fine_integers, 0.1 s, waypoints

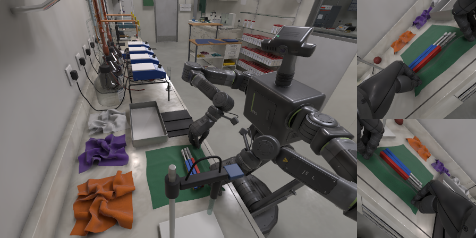R 434 50 15, 4 1 -100, 98 18 4, 0, tips 13 48 122, 22 46 124, 3 47 125, -12 47 122, -27 49 109. L 438 250 15, 5 -1 -100, -98 17 -5, 0, tips 14 -51 123, 22 -49 125, 5 -49 125, -12 -47 122, -28 -49 109. Base. Camera 675 561 547, -23 -79 -57, -96 26 2
43390,5014,1465,19978,23853,523,0,1261,4780,12248,2155,4603,12422,290,4728,12491,-1217,4700,12153,-2708,4879,10873,43789,25021,1454,-20075,23793,-636,0,1399,-5093,12295,2210,-4889,12523,544,-4903,12500,-1220,-4736,12179,-2770,-4875,10948,0,0,0

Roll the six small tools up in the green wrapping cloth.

43734,5004,2657,20077,23780,525,21,2094,8471,9737,1772,2365,11108,569,3511,11789,-1215,4721,12147,-2710,4921,10920,44064,24985,2663,-20076,23801,-638,3,2137,-8928,9734,1790,-2352,11093,503,-3654,11778,-1220,-4758,12178,-2757,-4950,10946,-45,-44,-3
